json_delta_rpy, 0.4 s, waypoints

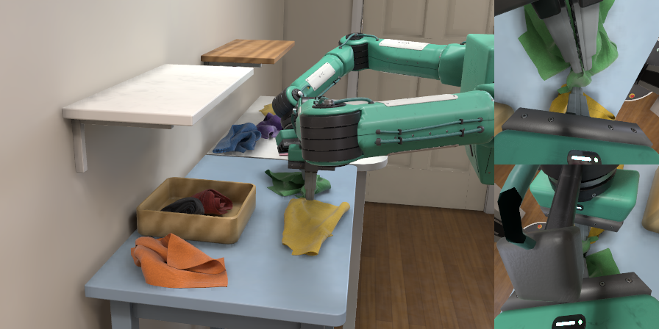R 511 -12 846, -34 56 -76, 85 52 1, 2. L 498 51 817, 1 -6 -100, -100 -9 -1, 0. Base. Camera 376 1408 1328, 19 -93 -31, -98 -21 1

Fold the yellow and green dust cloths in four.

{"right": {"position": {"x": 0.1, "y": -1.5, "z": 2.6}, "rotation": {"roll": 0.1, "pitch": 0.0, "yaw": 0.0}, "grip": 0.00}, "left": {"position": {"x": -0.3, "y": 0.5, "z": -7.6}, "rotation": {"roll": 0.2, "pitch": 0.1, "yaw": 0.0}}}
